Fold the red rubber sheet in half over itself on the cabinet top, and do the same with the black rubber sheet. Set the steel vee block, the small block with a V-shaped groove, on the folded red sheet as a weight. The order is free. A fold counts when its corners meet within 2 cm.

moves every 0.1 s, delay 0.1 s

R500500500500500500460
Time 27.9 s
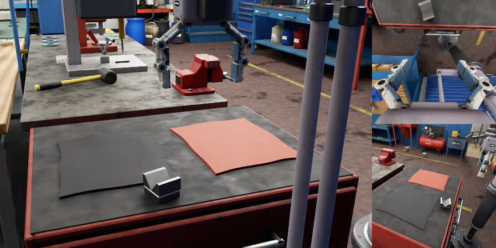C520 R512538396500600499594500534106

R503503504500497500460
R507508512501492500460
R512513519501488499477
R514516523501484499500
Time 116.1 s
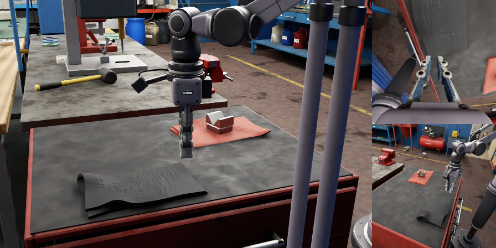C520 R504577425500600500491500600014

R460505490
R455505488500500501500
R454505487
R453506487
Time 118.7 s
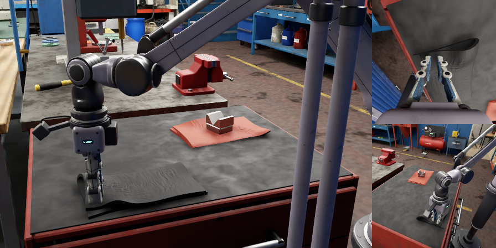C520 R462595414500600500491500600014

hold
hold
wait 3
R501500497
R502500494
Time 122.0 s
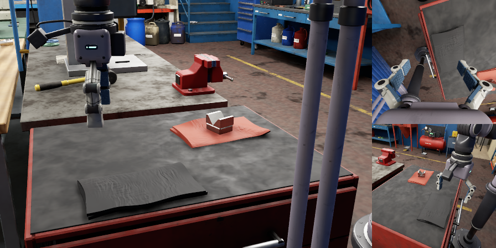C520 R470553404500600500491500600106

hold
hold
hold
hold
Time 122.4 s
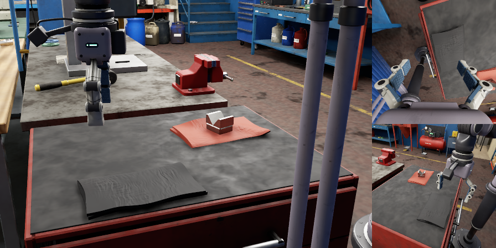C520 R470553404500600500491500600106

hold
hold
hold
hold
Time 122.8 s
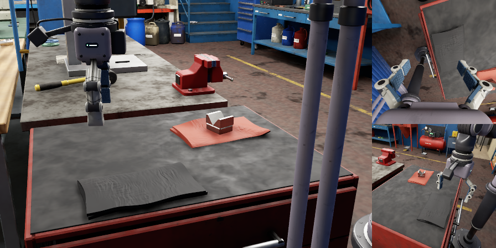C520 R470553404500600500491500600106

done
